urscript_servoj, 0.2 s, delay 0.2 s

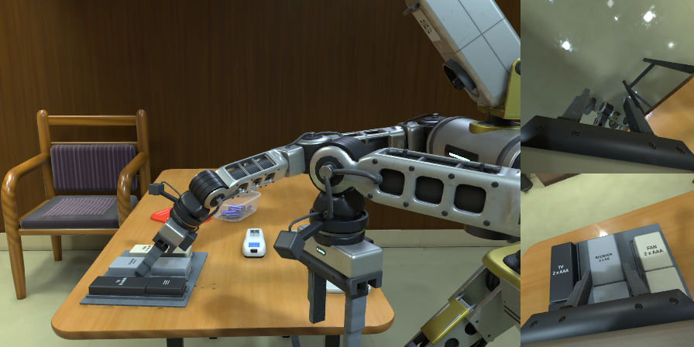R joints 84 4 -94 39 -123 57 56, 723 -102 32, 63 -11 -77, -17 -98 0, 53. L joints 104 62 -96 101 98 -94 61, 439 310 114, 0 -1 -100, 37 -93 1, 61. Torso joints 228. Base. Camera 594 825 438, -11 -97 -23, -99 12 0
servoj([1.4636, 0.0765, -1.6320, 0.6776, -2.1503, 0.9914, 0.9840]) # right
rq_move(132) # right
servoj([1.8097, 1.0804, -1.6809, 1.7600, 1.7032, -1.6452, 1.0600]) # left
rq_move(113) # left
set_torso([0.228])
set_base([0.000, 0.000, 0.0000])

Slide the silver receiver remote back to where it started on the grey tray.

servoj([1.4619, 0.0768, -1.6301, 0.6698, -2.1483, 0.9851, 0.9763]) # right
rq_move(95) # right
